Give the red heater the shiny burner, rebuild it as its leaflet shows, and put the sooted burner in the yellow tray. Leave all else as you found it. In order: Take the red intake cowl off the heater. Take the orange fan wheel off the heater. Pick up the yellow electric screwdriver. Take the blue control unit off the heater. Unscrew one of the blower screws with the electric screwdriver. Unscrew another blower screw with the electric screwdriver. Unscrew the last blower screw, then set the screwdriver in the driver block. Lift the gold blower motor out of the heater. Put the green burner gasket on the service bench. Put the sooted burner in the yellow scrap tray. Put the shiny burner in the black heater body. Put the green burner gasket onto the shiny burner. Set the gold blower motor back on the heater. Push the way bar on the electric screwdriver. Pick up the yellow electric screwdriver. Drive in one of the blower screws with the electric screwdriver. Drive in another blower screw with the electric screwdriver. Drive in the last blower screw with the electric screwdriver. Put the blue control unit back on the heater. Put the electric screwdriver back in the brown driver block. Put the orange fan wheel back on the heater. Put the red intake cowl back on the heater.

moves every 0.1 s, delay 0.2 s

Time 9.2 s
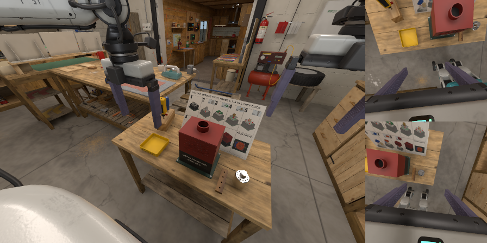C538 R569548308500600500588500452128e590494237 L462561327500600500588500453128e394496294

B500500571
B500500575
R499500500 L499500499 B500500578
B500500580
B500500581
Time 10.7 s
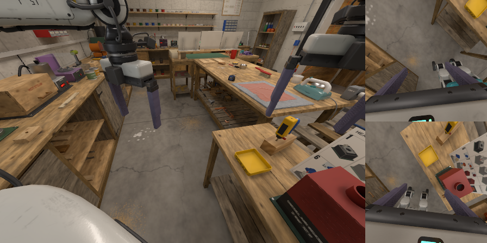C538 R569548308500600500588500453128e590494237 L462561327500600500588500453128e394496294

R501500499 B500500541
B500500534
R501500500 B500500527
L501499500 B500500519
B500500510
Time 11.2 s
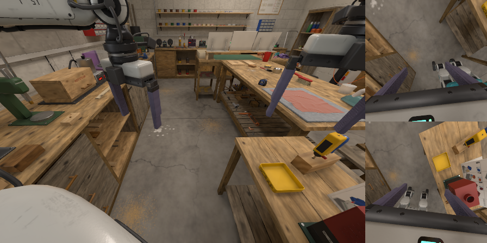C538 R569548308500600500588500453128e590494238 L462561327500600500588500453128e393496293

R501500499 L501500500 B502500503
B511500500
B523500499
B536500500
B547500501
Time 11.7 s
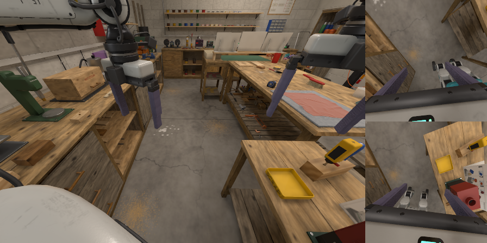C538 R570547308500600501588500453128e592494239 L462560327500600500588500453128e396496297

B555500501
B559500500
B562500500
B562500501
B558500501
